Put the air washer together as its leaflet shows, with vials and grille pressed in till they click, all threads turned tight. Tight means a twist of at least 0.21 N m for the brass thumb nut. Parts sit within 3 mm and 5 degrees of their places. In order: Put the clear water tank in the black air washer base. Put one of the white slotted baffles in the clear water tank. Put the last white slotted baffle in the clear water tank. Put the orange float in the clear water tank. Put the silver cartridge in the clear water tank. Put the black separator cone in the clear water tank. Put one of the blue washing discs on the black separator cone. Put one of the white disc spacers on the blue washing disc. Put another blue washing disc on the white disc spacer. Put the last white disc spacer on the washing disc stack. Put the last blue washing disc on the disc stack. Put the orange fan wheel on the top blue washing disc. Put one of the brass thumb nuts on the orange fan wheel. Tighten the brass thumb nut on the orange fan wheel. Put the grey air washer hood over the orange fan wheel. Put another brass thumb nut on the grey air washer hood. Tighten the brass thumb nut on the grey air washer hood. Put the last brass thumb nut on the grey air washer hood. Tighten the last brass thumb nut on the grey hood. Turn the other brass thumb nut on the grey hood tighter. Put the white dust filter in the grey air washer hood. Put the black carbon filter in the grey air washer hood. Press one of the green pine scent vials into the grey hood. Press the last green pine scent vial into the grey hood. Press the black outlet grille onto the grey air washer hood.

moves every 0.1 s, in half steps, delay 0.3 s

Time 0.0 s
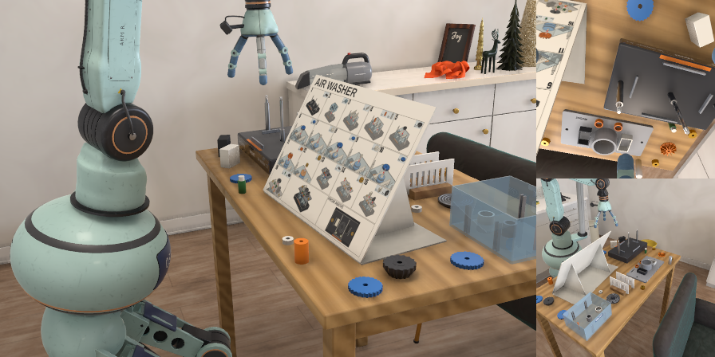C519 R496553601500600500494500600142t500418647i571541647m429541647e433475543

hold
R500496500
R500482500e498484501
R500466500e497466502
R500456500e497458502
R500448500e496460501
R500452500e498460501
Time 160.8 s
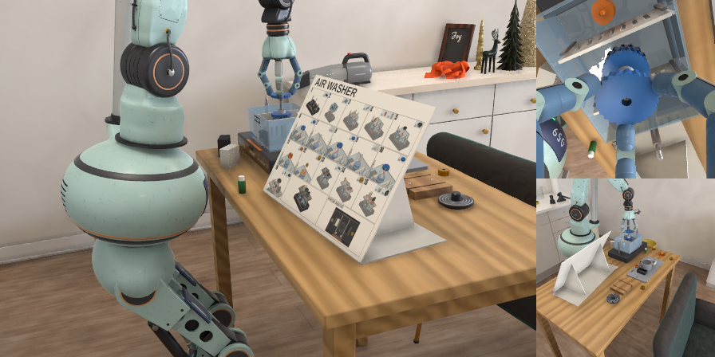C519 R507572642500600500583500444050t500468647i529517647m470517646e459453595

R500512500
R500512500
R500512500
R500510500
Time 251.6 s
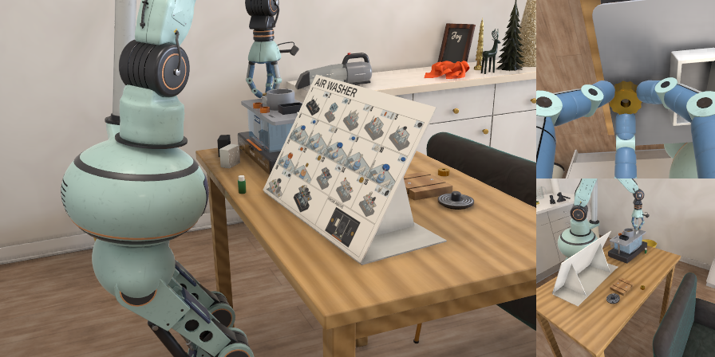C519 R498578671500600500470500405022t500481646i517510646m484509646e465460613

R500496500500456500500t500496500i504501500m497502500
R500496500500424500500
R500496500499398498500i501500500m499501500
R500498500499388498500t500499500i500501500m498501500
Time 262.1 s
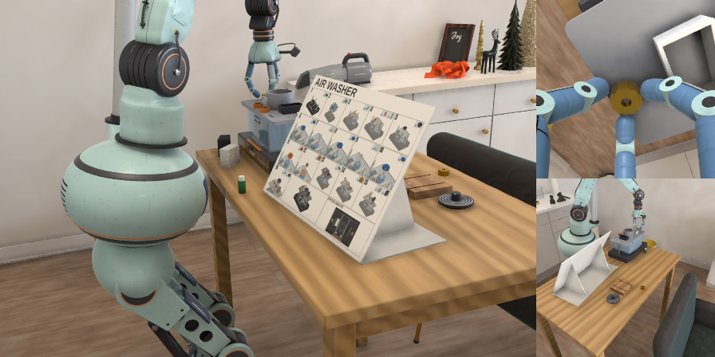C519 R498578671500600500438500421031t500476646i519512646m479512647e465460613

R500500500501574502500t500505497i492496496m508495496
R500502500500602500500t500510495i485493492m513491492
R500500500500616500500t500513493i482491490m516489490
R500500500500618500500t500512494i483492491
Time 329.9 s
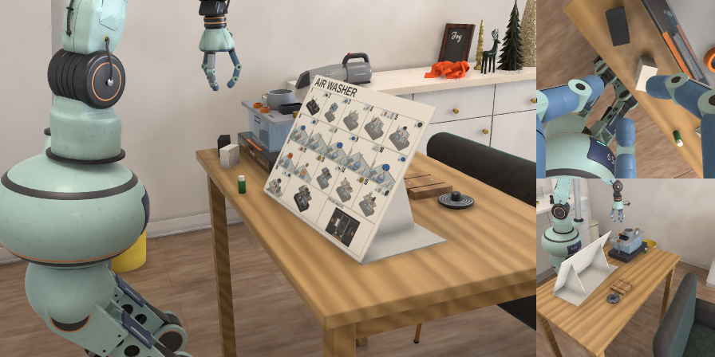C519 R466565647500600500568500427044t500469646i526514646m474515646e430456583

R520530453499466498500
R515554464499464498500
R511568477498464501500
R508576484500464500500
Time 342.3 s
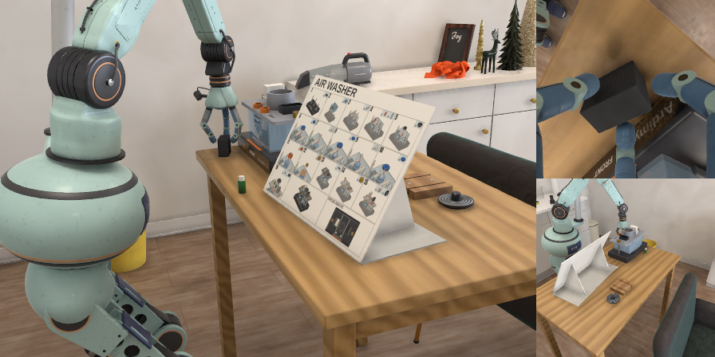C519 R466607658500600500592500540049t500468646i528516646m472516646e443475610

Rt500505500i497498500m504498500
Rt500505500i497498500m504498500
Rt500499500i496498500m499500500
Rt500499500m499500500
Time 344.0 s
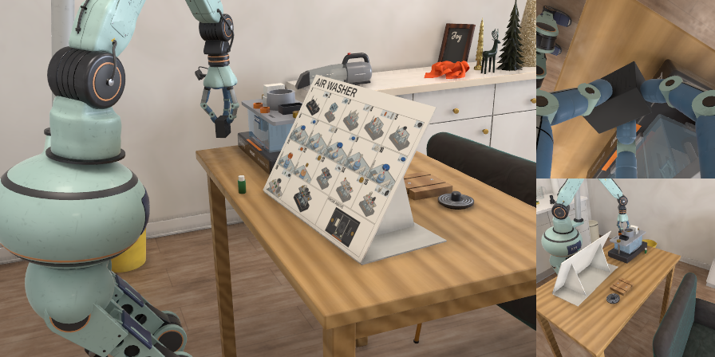C519 R466590658500600501597500525029t500478646i519511645m479513646e438467601

R549426471500538500500
R557436466498538501500
R565444460498536501500
R575456454497536500500
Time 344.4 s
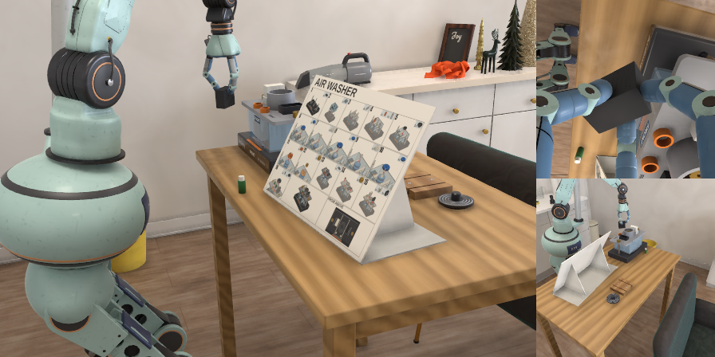C519 R471569655500600501600500498029t500478646i519511645m479513646e434460590

R583464448499536498500
R588472445500536500500i492496497m511491495
R592478442500536500500
R591492445497534500500
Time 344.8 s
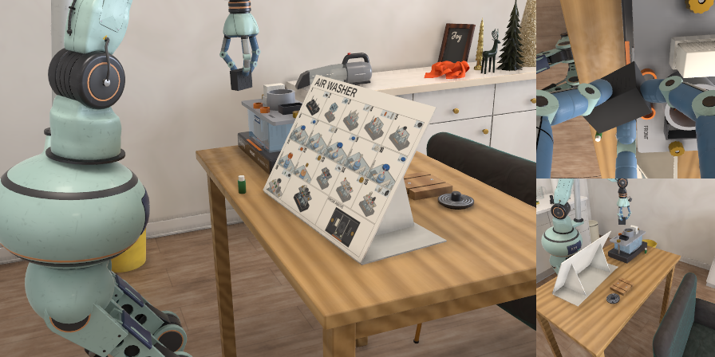C519 R485556646499600500595501470029t500478646i519511645m479513646e435458584

R590510446497534500500
R572538456499526498500
R552558469499518498500
R525552484499510498500
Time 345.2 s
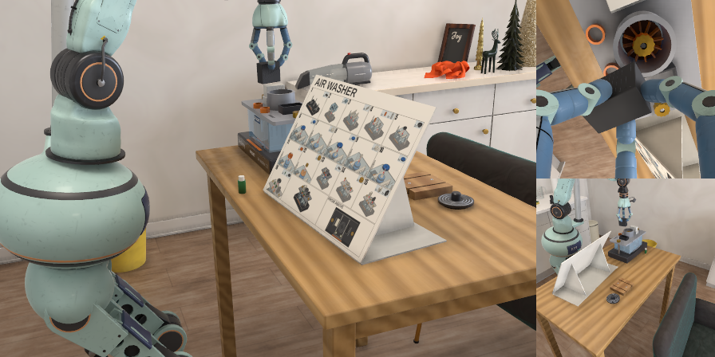C519 R505552634499600501584501446029t500478646i519511645m479513646e441460582

R508536494
R502518499
hold
R498500501
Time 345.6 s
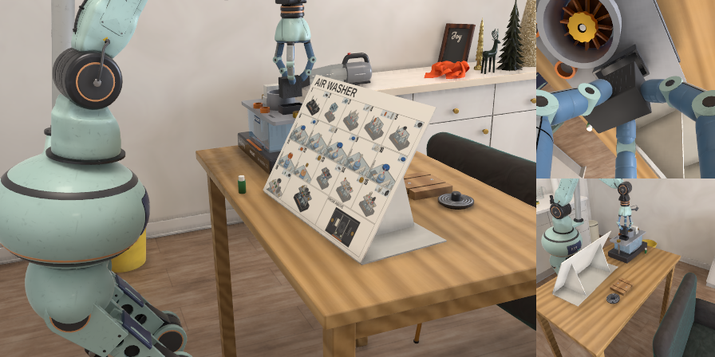C519 R516561627499600500575501434029t500478646i519511645m479513646e449465583

hold
R500500500
R501504502500500503500
R501508504499500506500
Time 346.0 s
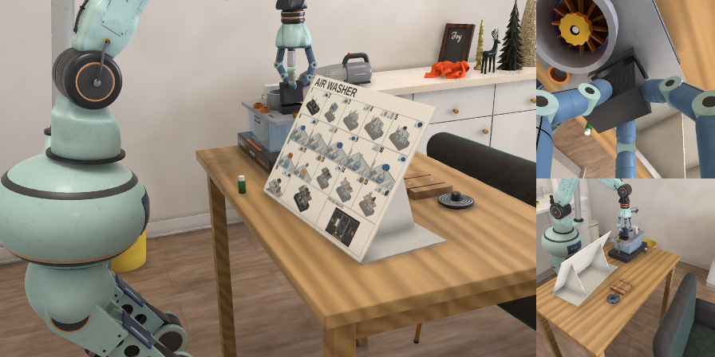C519 R516564627499600500575500434029t500478646i519511645m479513646e450465584

R500510503
R500510500
R500512500
R500512500
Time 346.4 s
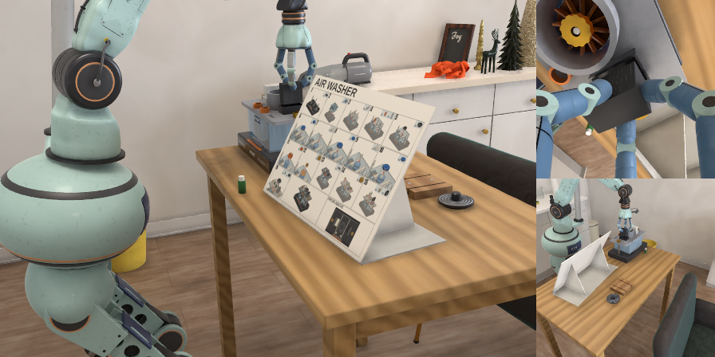C519 R516565627498600500575502434029t500478646i519511645m479513646e451466585

R500510500
R500510500
R500510500
R500510500
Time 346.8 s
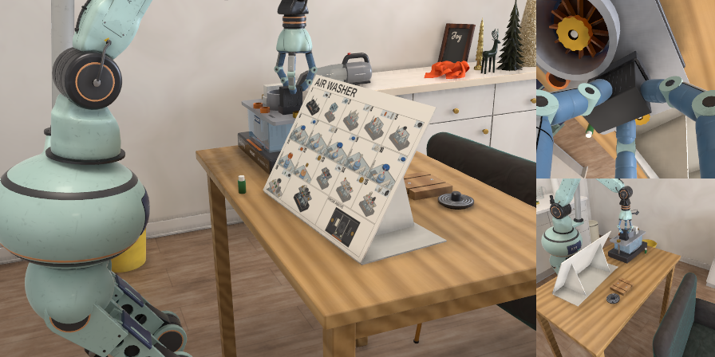C519 R516567627497600500575502434029t500478646i519511645m479513646e452467585

R500506500
hold
hold
Rt500505498i496498499m506496498
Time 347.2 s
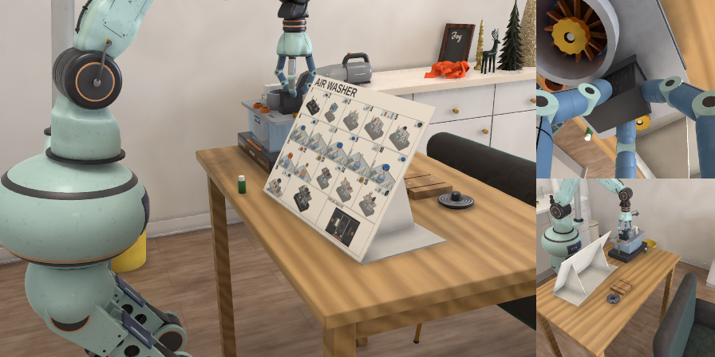C519 R517569627497600500575502434029t500478646i519511645m479513646e452467586

Rt500501500i499500500m501500500
Rt500498500i502501500m498501500
Rt500496500i503502500m497501500
hold
Ri501500500
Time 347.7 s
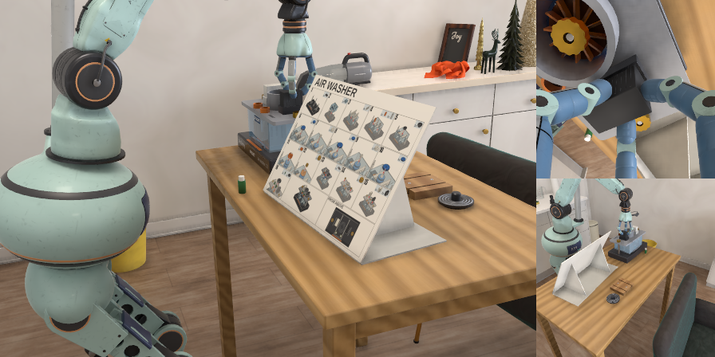C519 R517569627497600500575502434031t500478646i520512646m479513647e452467586

Rt500498500i501500500
hold
R500494500t500498500
R500482500t500498500
R503468510
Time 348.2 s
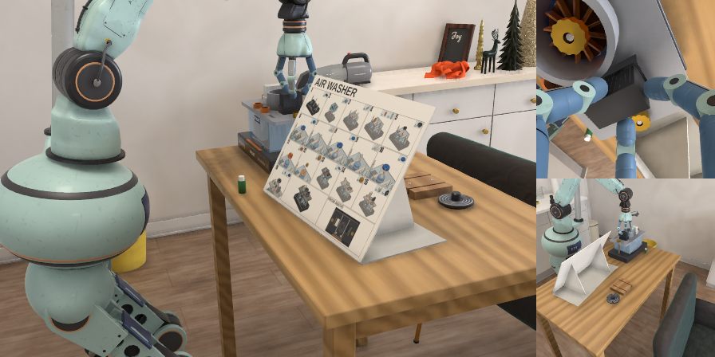C519 R517569627497600500575502434037t500474646i523513646m476514647e452467586

R510456527
R521468552498500504500i501501501
R534492579499500508500
R541518596500500510500
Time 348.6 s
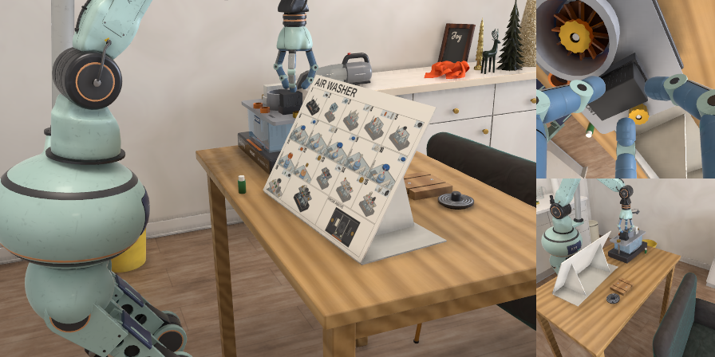C519 R517564629497600500575502434039t500472646i523513646m476514647e452467585

R541532596500500510500
R539544593502500509500
R535558588500500507500
R529576573501500504500
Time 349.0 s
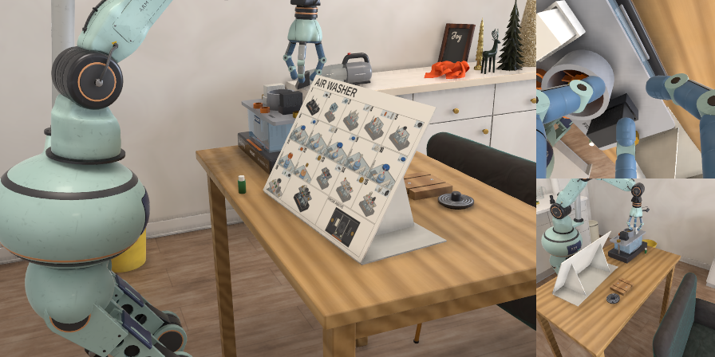C519 R524563646491600499574506434040t500472646i524514647m476514647e460477595

R523592555
R515596536
R507596520
R503580508
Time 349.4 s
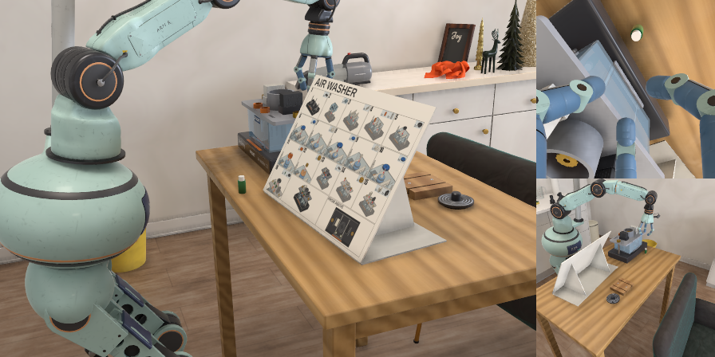C519 R531577663486599499574510434040t500472646i524514647m476514647e471501609

R501554502
R503528500
R500512500500500500500
R500502500
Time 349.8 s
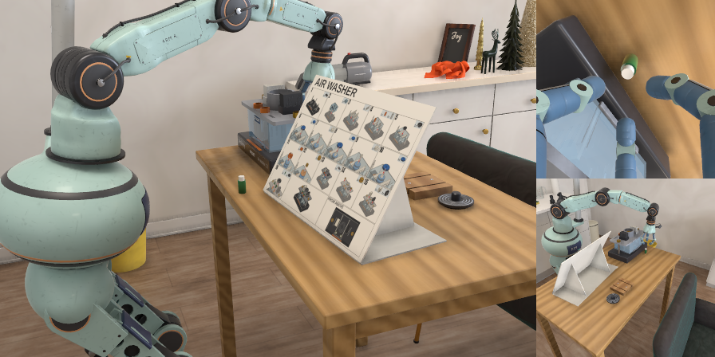C519 R533595666486599499574510434040t500472646i524514647m476514647e474515614

hold
hold
R500510500t500504501i496497500m504497500
R497524500
R494536499t500502500i499499500m501499500
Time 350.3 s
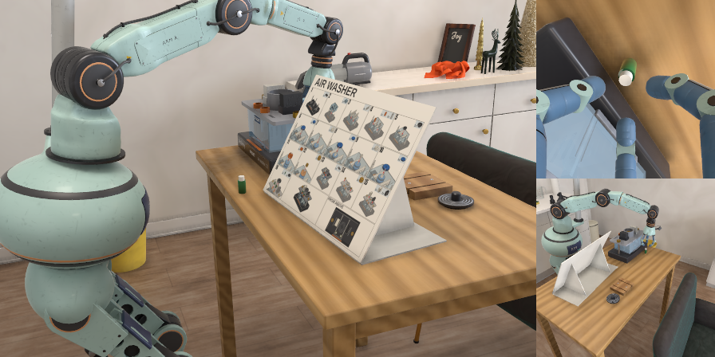C519 R533598666486599499574510434040t500472646i524514647m476514647e475517614

R493540498t500504498i494497498m506497498
R493536498t500501500i499500500m501499500
R494526499t500501500
R497514500
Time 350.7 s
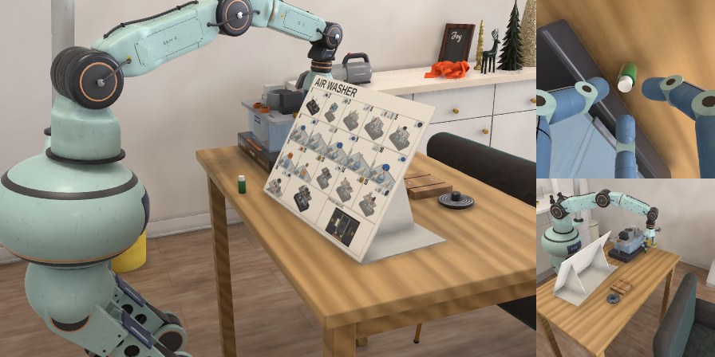C519 R532603666486599499574510434033t500476647i521512647m479512647e475518614

Ri501500500
hold
hold
Rt500505500i496498500m505498500
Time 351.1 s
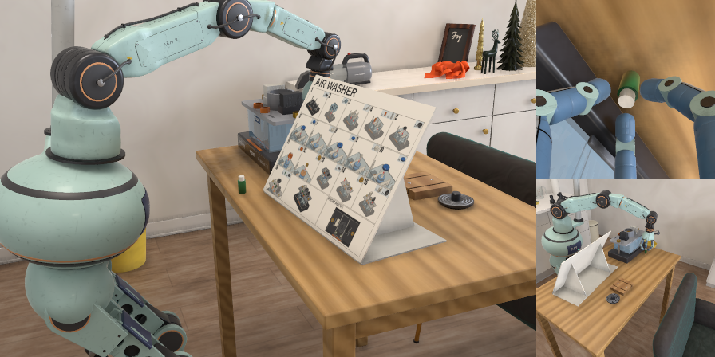C519 R531608666486599499574510434030t500477646i520511647m480511647e475519615

hold
Rt500505500i496498500m505497500
Rt500505500i496497500m505497500
Rt500505500i496497500m505497500
Rt500505500i496497500m505497500
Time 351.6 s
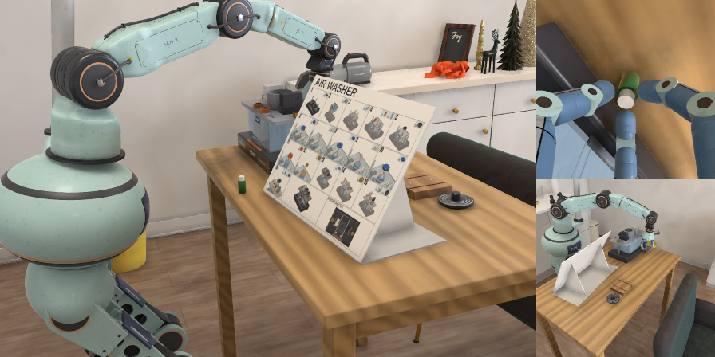C519 R531608666486599499574510434021t500482646i516510647m484509647e475519615

Rt500505500i495498500m505497500
Rt500499500i497499500m501499499
Rt500507496i490494494m511494493
Rt500515491i481489487m520488486
